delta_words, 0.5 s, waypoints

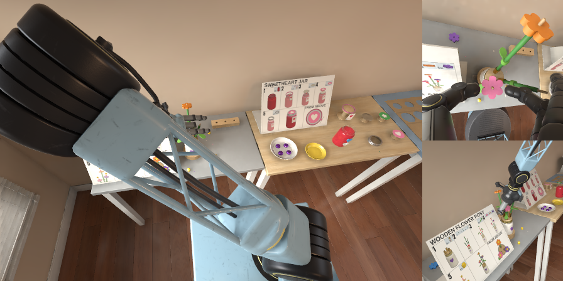R -135 752 581, 19 86 47, 95 -28 12, 47, tips 0 -36 158, 30 118 162, 0 34 161, -30 118 163. Base. Camera 981, 0 82 58, 100 0 0

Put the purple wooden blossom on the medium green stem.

R left 16 up 28 near 11 tipnear 1 cw 1 open 1t500499500i500507495m500500500r500506495 B500500500
